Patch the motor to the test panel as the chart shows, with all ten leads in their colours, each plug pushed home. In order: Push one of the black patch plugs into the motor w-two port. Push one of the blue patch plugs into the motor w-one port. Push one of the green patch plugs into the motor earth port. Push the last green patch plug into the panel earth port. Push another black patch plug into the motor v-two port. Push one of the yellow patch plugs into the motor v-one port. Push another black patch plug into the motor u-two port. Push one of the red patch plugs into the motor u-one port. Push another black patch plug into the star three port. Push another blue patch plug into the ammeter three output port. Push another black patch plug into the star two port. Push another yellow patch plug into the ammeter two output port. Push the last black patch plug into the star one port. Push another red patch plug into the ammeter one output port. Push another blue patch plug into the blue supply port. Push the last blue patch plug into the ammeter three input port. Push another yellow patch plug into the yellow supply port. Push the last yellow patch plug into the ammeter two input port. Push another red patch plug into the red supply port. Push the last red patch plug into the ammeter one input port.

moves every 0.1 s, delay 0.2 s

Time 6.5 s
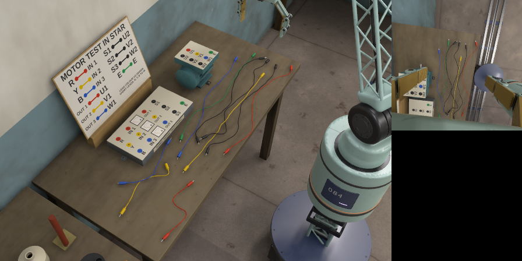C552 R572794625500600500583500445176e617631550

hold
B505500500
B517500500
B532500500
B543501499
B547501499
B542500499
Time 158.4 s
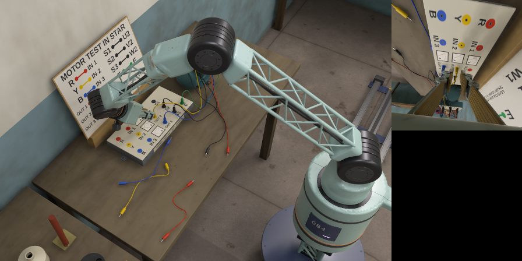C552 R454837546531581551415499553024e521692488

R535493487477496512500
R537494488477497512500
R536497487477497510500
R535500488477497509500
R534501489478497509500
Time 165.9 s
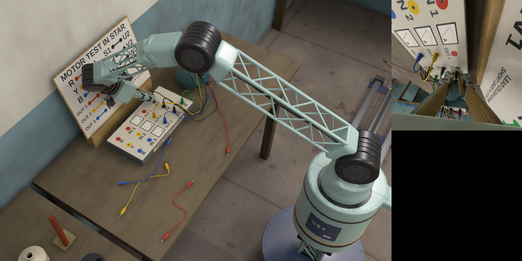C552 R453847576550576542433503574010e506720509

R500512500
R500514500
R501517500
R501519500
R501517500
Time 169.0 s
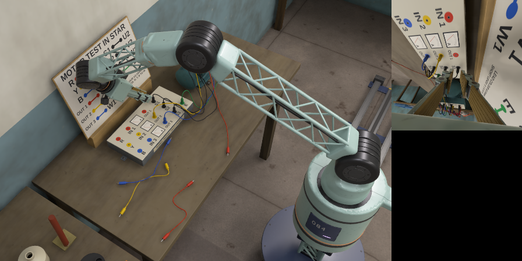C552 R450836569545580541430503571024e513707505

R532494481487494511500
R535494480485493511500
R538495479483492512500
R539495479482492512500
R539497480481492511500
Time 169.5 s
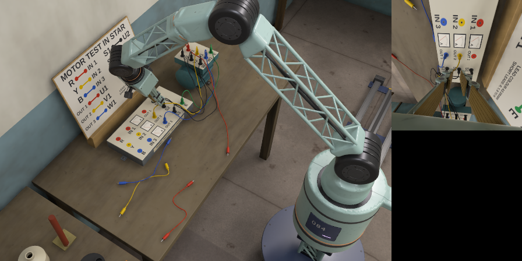C552 R468833559522594527420502560024e540679504

R539499482480492510500
R539500482480491509500
R537503483480491508500
R535506483481492508500
R535509484481492507500
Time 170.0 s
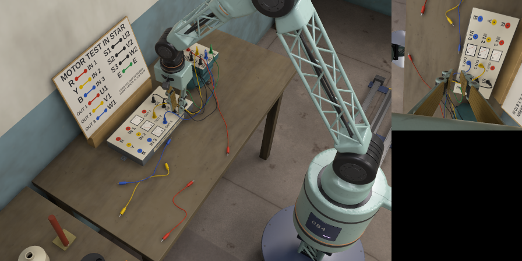C552 R489832548500600498410500544024e564664509

R536511483479491506500
R536515484478491506500
R538517483477490506500
R542519481474489506500
R546522479472488505500
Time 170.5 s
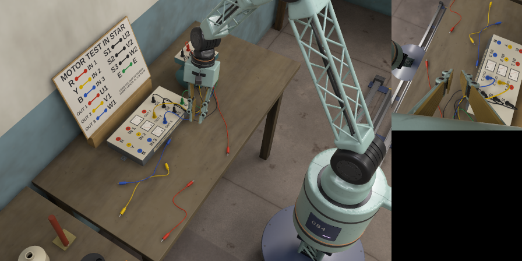C552 R509838539489593464404500529024e572666525

R544523479474489504500
R540522479478490502500
R532519484484493500500
R524517487491496499500
R514514492496497499500
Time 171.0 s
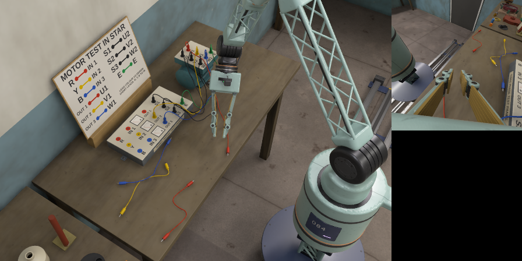C552 R531850527491569428401499511024e568685553

R506511496
R502507499
hold
hold
hold
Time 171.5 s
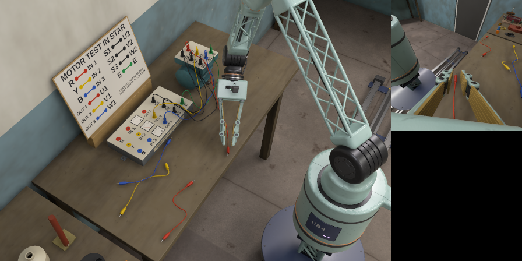C552 R537855524493564424400500508024e566690558

hold
R499507501500499500500
R499513501
R499515501
R501512500
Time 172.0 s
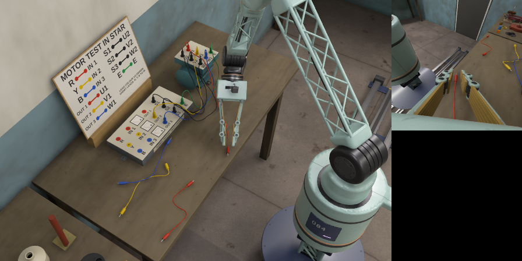C552 R536857525495564424400500507024e565692559

R500509500
R500505500500500500476
hold
hold
hold
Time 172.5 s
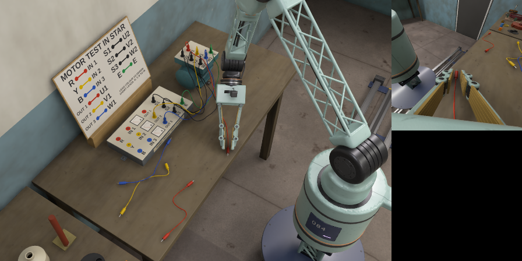C552 R536862525495564423400500507024e563696562

hold
hold
hold
hold
hold
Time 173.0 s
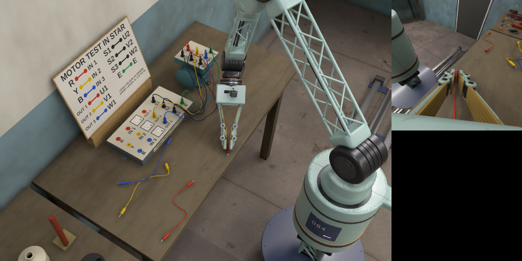C552 R536862525495564423400500507011e563695562

hold
R500499500
R500493500
R497485501501500500500
R487475507505502500500
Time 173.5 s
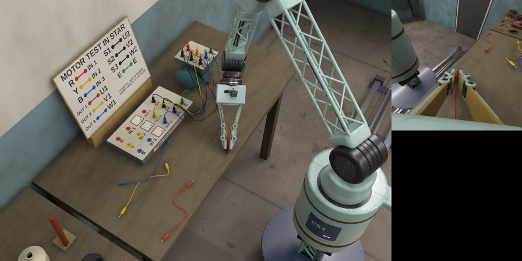C552 R536861525495564423400500507010e563694561

R476467513508504499500
R464465519514506498500
R455468522519509498500
R452470521523511496500
R453471520525513496500
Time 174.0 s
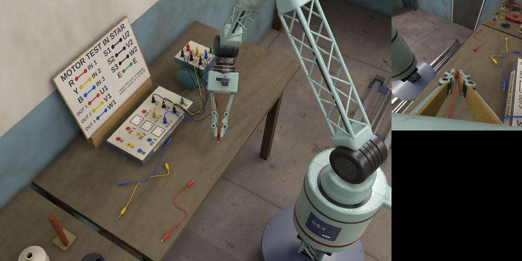C552 R522845533491578439401501516010e569676541

R456474517525513496500
R462478514522511495500
R464482512520510495500
R464484513519510494500
R464487512518509494500
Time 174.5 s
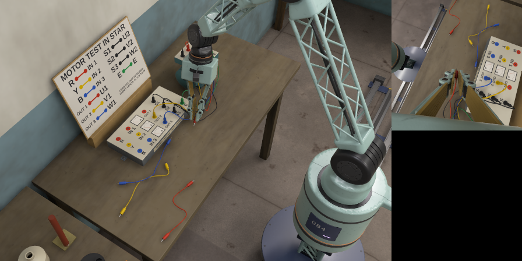C552 R499831542493597477407502537010e571663514

R463490512518509493500
R462492513518509492500
R459495515519509491500
R455499516519510490500
R454501516520510489500
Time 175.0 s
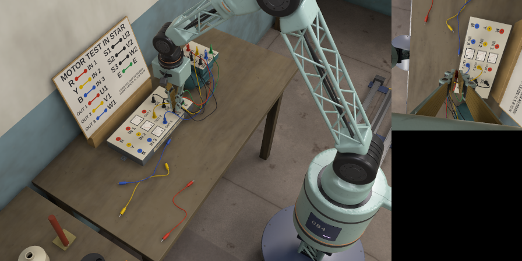C552 R479825549507599508415502553010e557667504

R457503515518509489500
R461504514516507489500
R463506514515507490500
R467512513514507490500
R471520512512505491500
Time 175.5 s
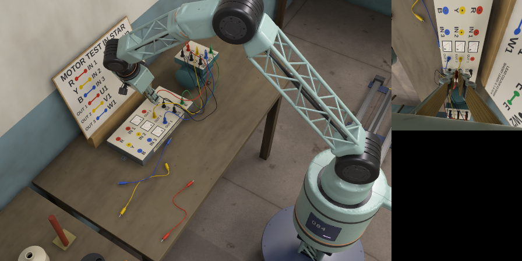C552 R456825557531590532426502567010e527689500

R475526511511505491500
R480528508510504493500
R488533505507502494500
R496530502505501496500
R499522501
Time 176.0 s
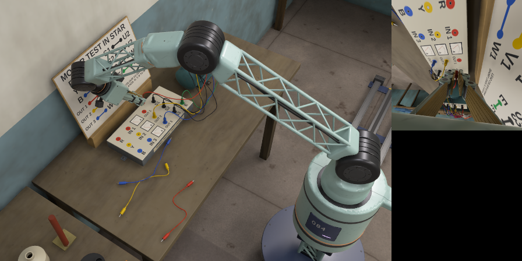C552 R444837561547578541433501574010e505716500

R501511500
R501504500
hold
hold
hold
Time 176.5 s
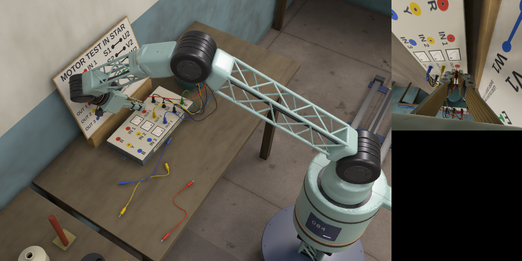C552 R444844561548576543433500574010e503720500

hold
R499501499501500502500
R499503499502500503500
R500504499
R500505500
R500505500
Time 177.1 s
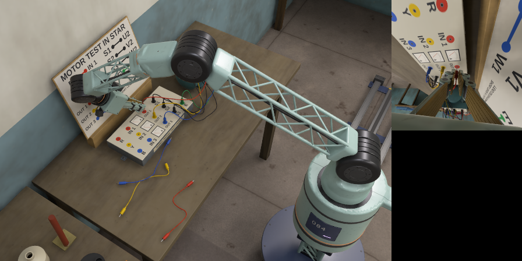C552 R444844561546577545433497574010e503719499

R500506500
R500508500
R500510500
R500512500
R500514500500500501500
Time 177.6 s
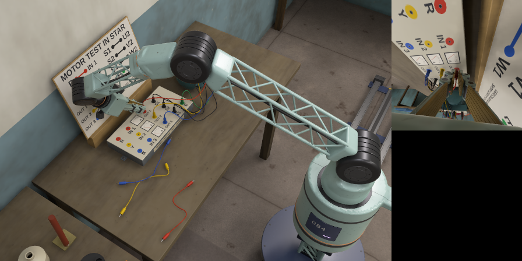C552 R444847561546576545433497574010e502721499

R500517500
R501520500
R501519501
R501515502
R500506502
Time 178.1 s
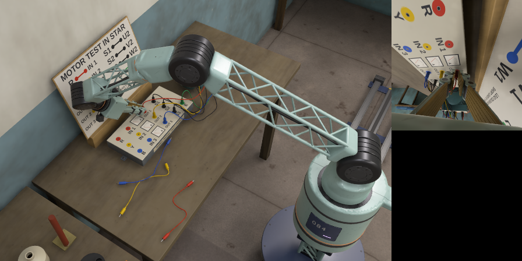C552 R444849561547575547433496574010e500724498

R500499501
R501498501
R500498501
R500498501
hold
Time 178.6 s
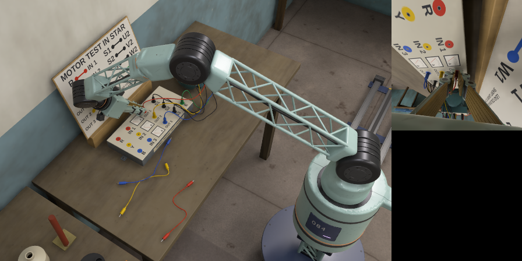C552 R444849561545577545433496574010e502721499

R500500500500500500500
hold
hold
hold
R500500500500500500514
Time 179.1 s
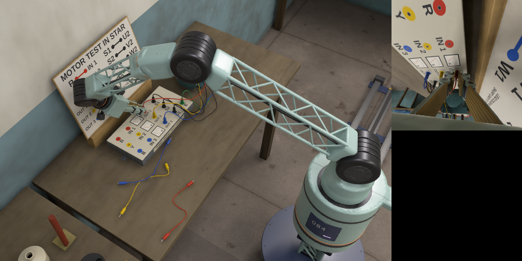C552 R444849561545577544433497574010e502721500

hold
hold
hold
hold
R497495498501500499500
R494489495
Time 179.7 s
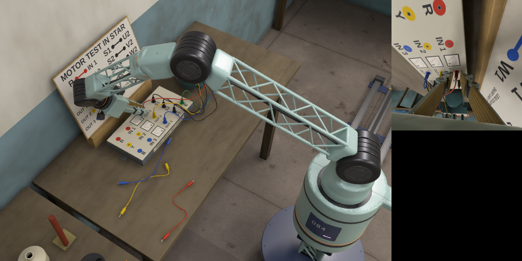C552 R444849561545577544433497575024e502721500

R491482490
R489476488499500501500
R490473486495500505500
R495473485491500510500
R499480481485500516500
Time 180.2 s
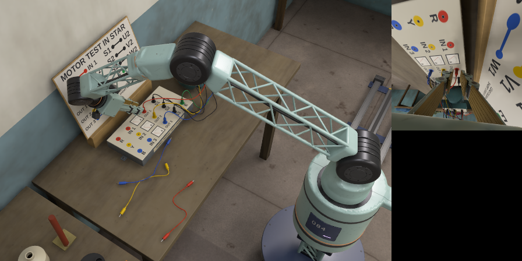C552 R439840556545578544433497574024e504717496

R499489476480500520500
R501495474477500523500
R501498473475500525500
R501498476475500524500
R501499480478500522500
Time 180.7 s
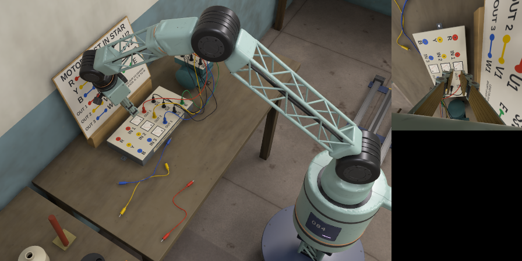C552 R438833544516597518433497575024e526690501

R501501483480500519500
R502502484482500517500
R502503486483501516500
R503503487484501515500
R502503489485501515500
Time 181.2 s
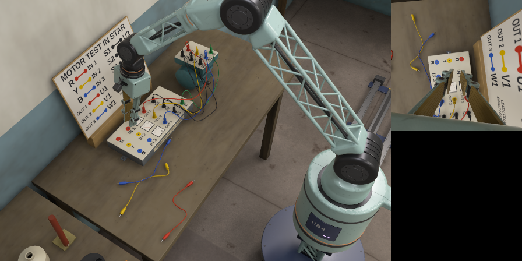C552 R439834534480597485434499575024e542679510

R502504488486501514500
R502505487487502514500
R502506486487503514500
R502506486487504514500
R501507484488505513500
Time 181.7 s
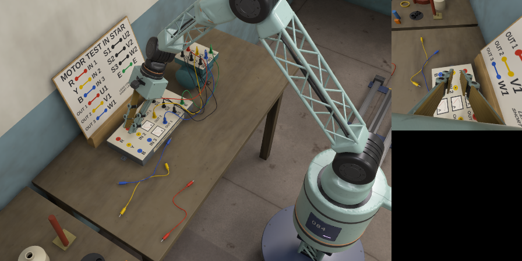C552 R439836526456582464436499577024e546679518

R500508478490507511500
R499509473493510509500
R498509471496511505500
R498510468499511502500
R497510467500511500500
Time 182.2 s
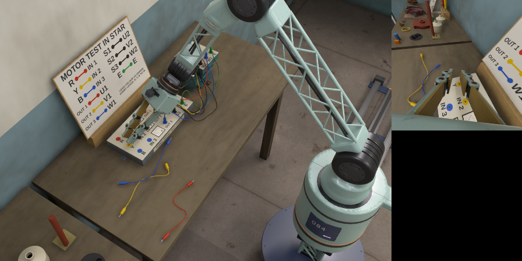C552 R439840515435565460447500585024e543682519

R497510467500512500500
R497512468500512500500
R497512468500511500500
R497513469500510500500
R497514471500508499500
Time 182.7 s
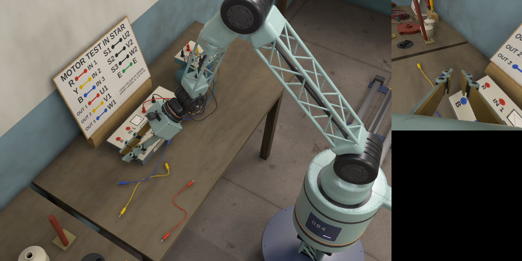C552 R437845497427564475467500594024e537681502

R497516473500505499500
R497516478500503500500
R499514487
R500509495
R500505499
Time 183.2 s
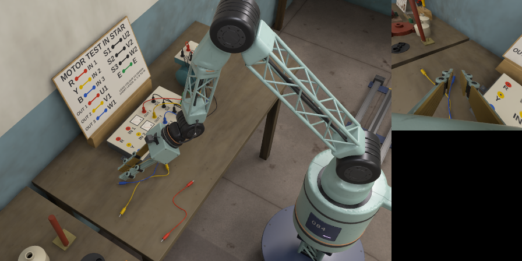C552 R436854483425564483478500598024e528686490

hold
hold
hold
hold
R500506500
R500513499500501500500
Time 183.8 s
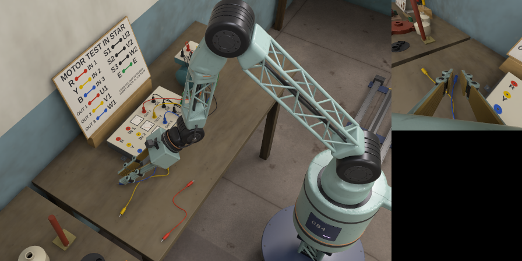C552 R436855482425564483478500597024e527687490

R500516499
R500513499
R500509500
R500504500500500500476
hold
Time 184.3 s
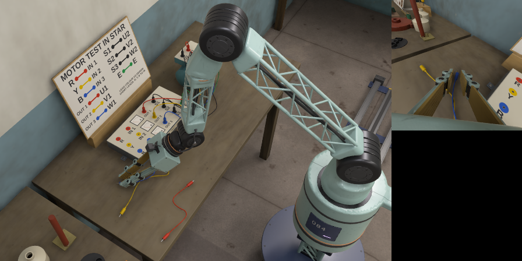C552 R436862482425564484479500598024e522692491

R500501500
hold
hold
hold
R500499500
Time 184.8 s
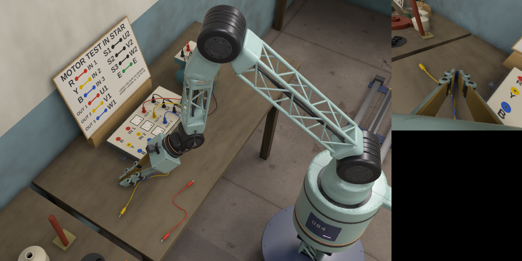C552 R436862482425564484479500598011e522692491

R500494500
R500487497
R502480485499499500500
R504478472497498500500
R506484461495496501500
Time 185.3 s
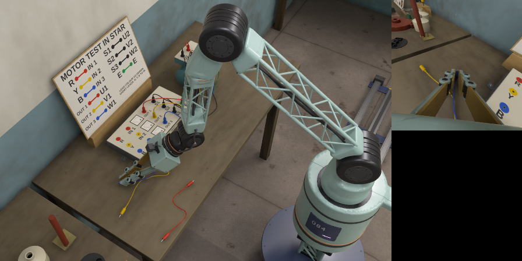C552 R436858481425564483478500598010e525688489

R507490454492493501500
R507495452488488501500
R506496453485484500500
R504498457484481498500
R503498461483479497500
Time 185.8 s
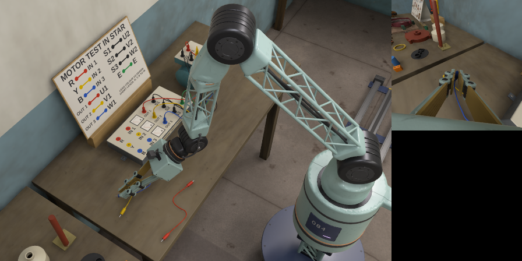C552 R439851458427560467468512594010e526686482

R502497463484479496500
R502497463485478494500
R501497464488477493500
R501497471491477492500
R501496481494478491500
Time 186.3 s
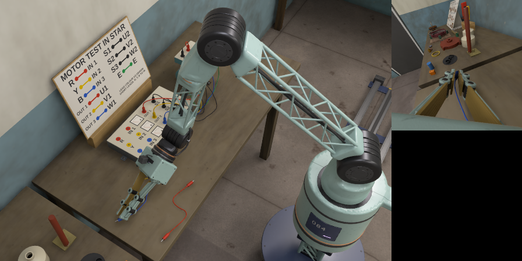C552 R440849436451552430440538571010e519695488

R500495503499480491500
R500495522503482490500
R500494537508484489500
R499495545512486489500
R499493548517487489500
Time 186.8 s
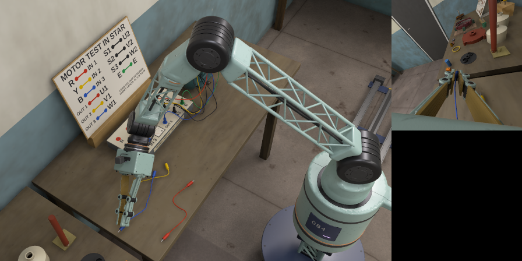C552 R440846436490556418427552545010e514702492

R498493546521487489500
R499492544526488489500
R499492543531489488500
R500492541534491489500
R500493540537493489500
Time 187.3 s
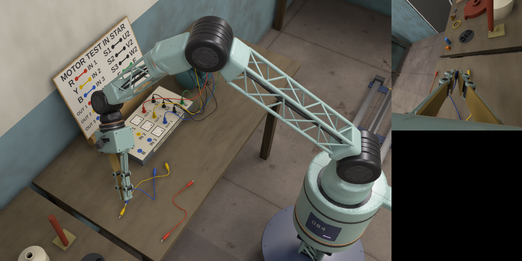C552 R440842461521580443428552546010e513702489

R501494540539495489500
R501496540541498490500
R502498541539500491500
R503499543535500493500
R503501544530499494500
